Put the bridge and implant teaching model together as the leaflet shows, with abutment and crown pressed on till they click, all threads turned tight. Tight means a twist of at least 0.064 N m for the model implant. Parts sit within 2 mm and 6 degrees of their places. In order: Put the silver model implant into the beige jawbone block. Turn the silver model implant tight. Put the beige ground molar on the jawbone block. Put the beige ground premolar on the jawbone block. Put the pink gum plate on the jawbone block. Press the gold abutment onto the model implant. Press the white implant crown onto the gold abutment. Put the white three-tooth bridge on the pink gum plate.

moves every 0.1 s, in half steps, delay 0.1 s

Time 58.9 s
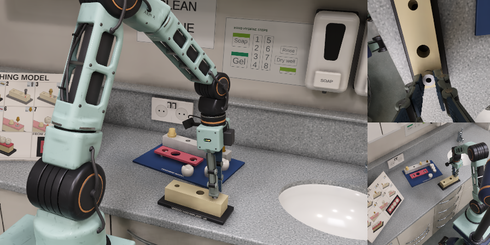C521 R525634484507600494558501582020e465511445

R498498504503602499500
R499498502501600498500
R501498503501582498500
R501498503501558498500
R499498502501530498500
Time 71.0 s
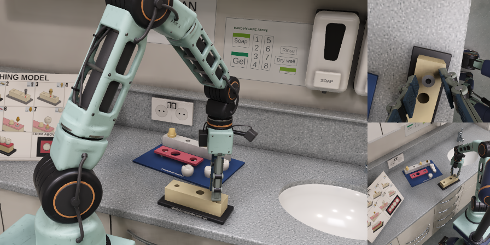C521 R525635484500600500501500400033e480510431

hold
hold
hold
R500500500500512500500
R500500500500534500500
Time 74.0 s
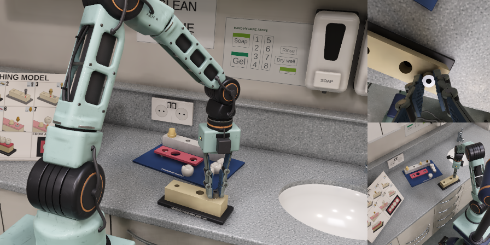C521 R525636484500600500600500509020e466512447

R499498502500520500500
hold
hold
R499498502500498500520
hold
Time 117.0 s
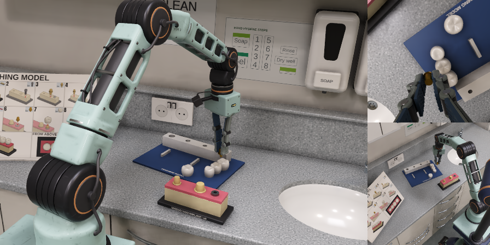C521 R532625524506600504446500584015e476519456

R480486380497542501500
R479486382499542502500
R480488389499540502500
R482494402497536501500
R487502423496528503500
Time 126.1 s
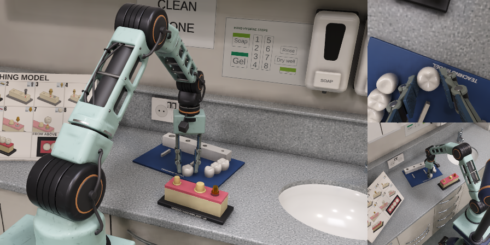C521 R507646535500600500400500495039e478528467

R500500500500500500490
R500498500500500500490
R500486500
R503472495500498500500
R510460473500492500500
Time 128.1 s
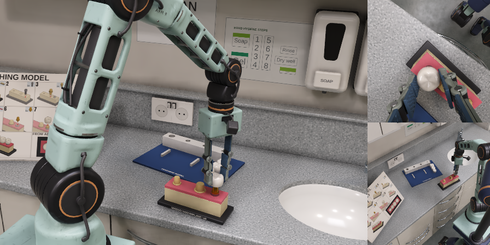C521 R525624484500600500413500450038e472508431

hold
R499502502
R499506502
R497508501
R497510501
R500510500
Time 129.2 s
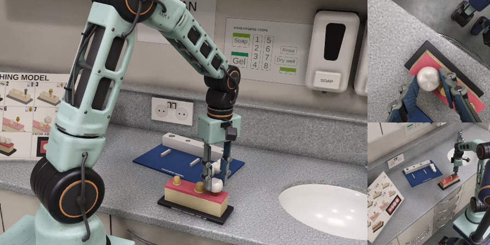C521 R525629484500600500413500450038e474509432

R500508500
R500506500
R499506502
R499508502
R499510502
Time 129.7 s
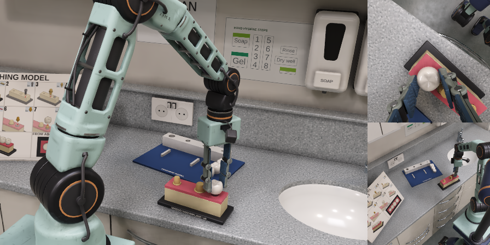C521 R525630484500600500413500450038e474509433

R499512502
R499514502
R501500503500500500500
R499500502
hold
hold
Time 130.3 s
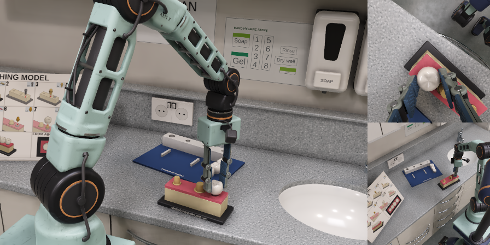C521 R525630484501600500413501450038e474509433

hold
hold
hold
R499498502
R499496502
hold
hold
R500500500
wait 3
R500500500500500500519
hold
hold
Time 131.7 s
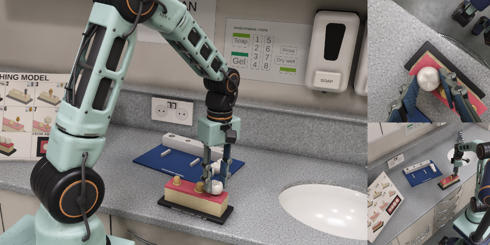C521 R525630484501600500413501450042e474509433

hold
hold
hold
R500494500
R500482500
R501468503500502500500
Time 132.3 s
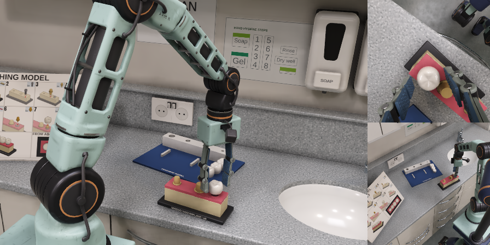C521 R525628484500600500413501450057e473509432

R501458510500506500500
R502460526500518500500
R506476553500534500500
R508498582500552500500
R511518601500564500500
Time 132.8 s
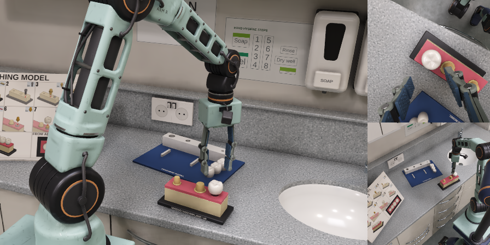C521 R526620492501600500405501468057e472509433

R512530613500572500500
R512534618502576501500
R511532615503574499500
R511532610504574497500
R510532603504568497500
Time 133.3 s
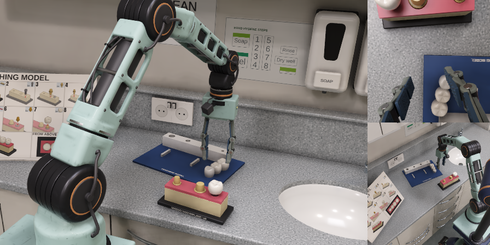C521 R529628523500600499406500535057e481521456

R509534584503554499500
R506532560503538499500
R503526529503520499500
R502518508
hold
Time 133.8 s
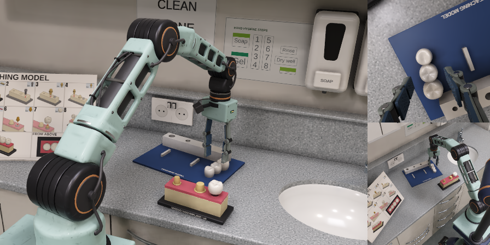C521 R530637540500600499426500567057e484536472

hold
R500500500
hold
R500502500500500500492
R500504500
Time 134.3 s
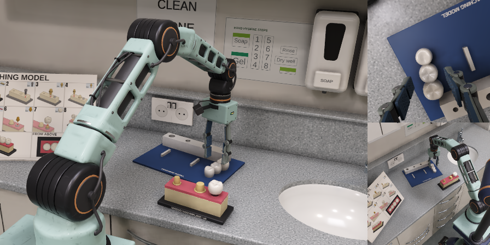C521 R530637540500600500426500567057e484536472

R500512500
R500522500
R500530500
R502532501
R502528501
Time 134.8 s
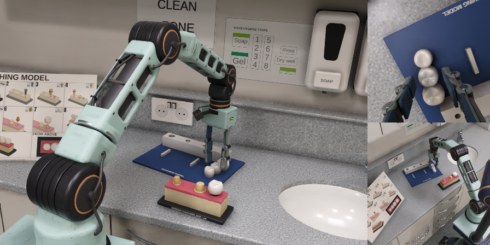C521 R531643540500600500426500567049e485538473

R500518500
R500510500
R500506500
hold
R500500500499500502500
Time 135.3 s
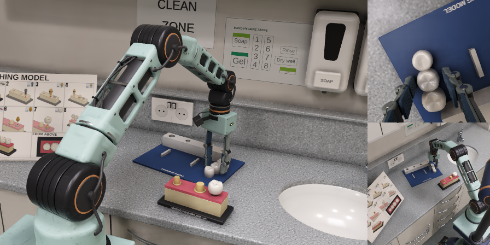C521 R531646540500600500426500567049e486539474

hold
hold
R500500500500500500460
R500500500500500500460
R500500500500500500460
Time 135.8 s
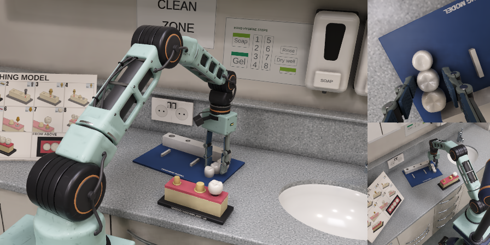C521 R531646540499600499426500567044e486540474

R500498500500500500460
R500500500500500500490
R500500500501500498490
R500494500501500498490
R500482500500500500500
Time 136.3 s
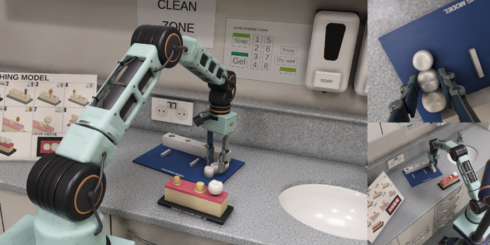C521 R531646540500600500426500567035e485539474

R494470490499508502500
R483458468500526500500
R470450443500546500500
R456446417500566500500
R449448400500580500500
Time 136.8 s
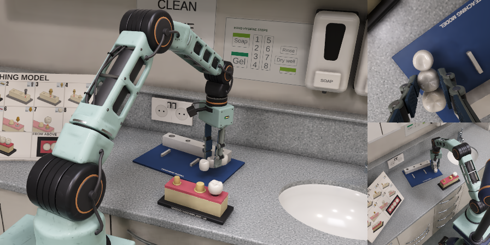C521 R525635528500600500452499588035e477526465

R444448393500586500500
R444450393497586501500
R445452395496584503500
R452460408498574504500
R462476427499560502500
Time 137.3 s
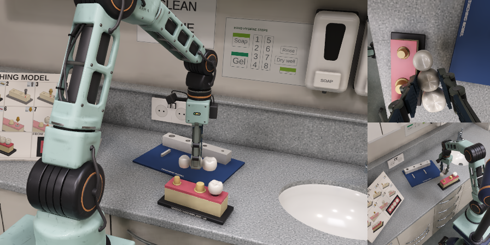C521 R510622500500600501527499596035e461508441

R475492450497542501500
R488508475497522501500
R498514492497506501500
R500510500
hold
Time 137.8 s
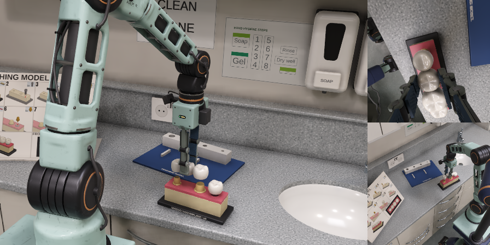C521 R506623493499600500546501589035e458507436

hold
R500500500
R500502500
R501504498
R501506498
R501510498
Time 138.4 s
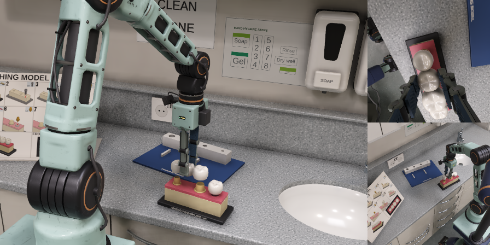C521 R506623493500600500545500589035e458507436

R500512500
R500510500
R500510500
R500510500
R500510500
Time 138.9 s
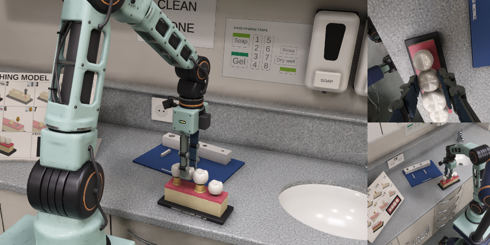C521 R506626493499600500546500589035e459507438

R501512498
R501512498
R500510500
R500510500
R500510500
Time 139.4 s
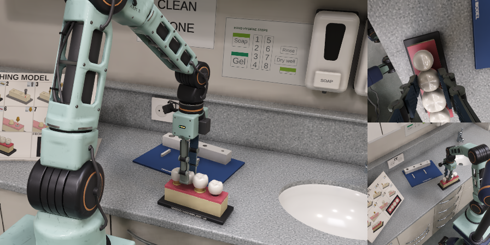C521 R507629493500600500545500589035e460508440

R500510500
R500510500
R500510500
R500510500
R500508500
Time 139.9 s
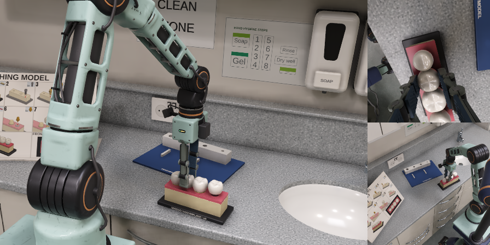C521 R507632493500600500546500589035e460509441

R500500500
hold
hold
hold
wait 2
R500500500500500500540
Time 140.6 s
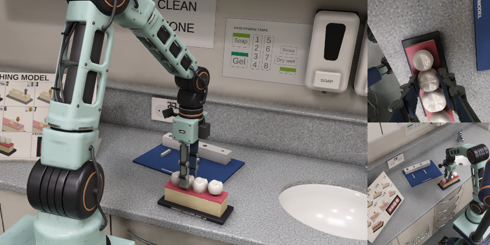C521 R507632493500600500546500589035e460509441

hold
hold
hold
hold
hold
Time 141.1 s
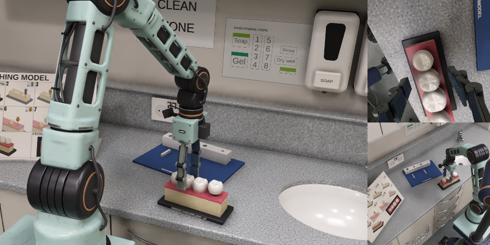C521 R507632493500600500546500589075e460509441

R500496500
R500486500
R500470500
R500450500
R498436499
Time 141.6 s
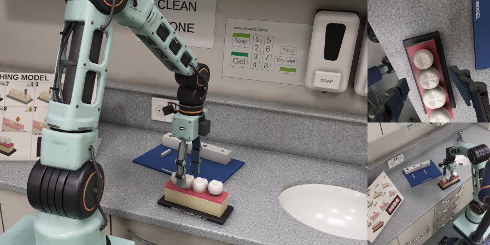C521 R507627493500600500546500589075e459507437

R495430493
R489432483
R479436471
R475446466
R478462472
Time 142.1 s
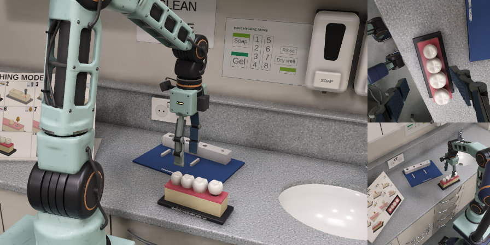C521 R504611489500600500545500589075e455504426

R487476482
hold
hold
hold
R500500500
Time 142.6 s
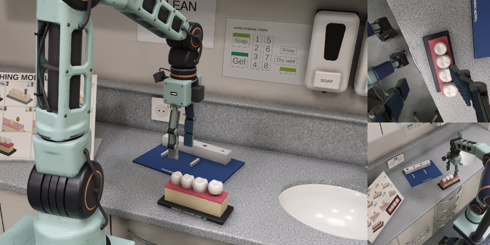C521 R501605485500600500545500589075e453503419

hold
hold
hold
hold
hold
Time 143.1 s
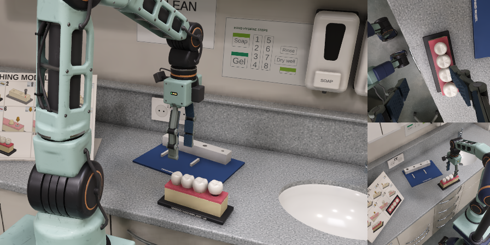C521 R501605485500600500545500589075e453503419

hold
hold
hold
hold
hold
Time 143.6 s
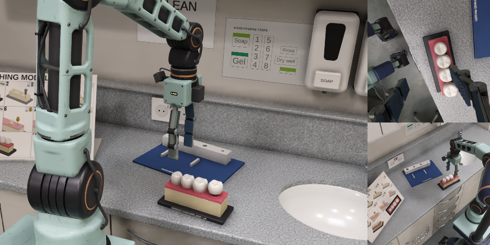C521 R501605485500600500545500589075e453503419

done
